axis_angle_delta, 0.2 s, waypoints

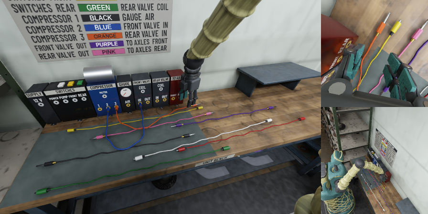R 714 -188 80, 11 -3 -99, -88 -47 -8, 54. Head -4 39. Camera 136 -6 500, 78 -5 -62, -7 -100 0

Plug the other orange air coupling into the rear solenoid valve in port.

position: 1.2 -2.4 -0.9; rotation: 0.00 -0.08 -1.00 8.7; gripper: 5.7
